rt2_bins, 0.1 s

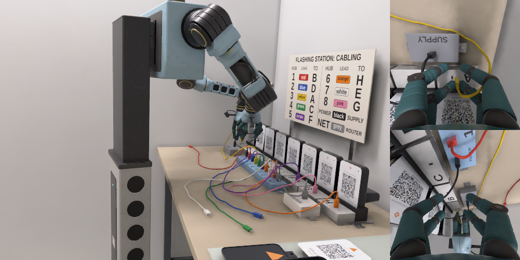R 473 151 130, 23 44 -87, -89 46 0, 39, tips 19 -28 131, 19 27 131, -19 27 131, -19 -27 131. L 532 329 76, -4 3 -100, 20 98 2, 19, tips 19 16 131, 19 -19 131, -19 -4 130, -19 14 130. Base. Camera -344 -1104 407, 39 90 -18, 92 -39 3

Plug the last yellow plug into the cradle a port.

0 128 128 128 128 128 128 166 128 128 128 128 128 128 128 128 128 128 128 128 129 126 128 129 131 128 211 128 128 128 128 128 128 128 128 128 128 128 128 128 128 128
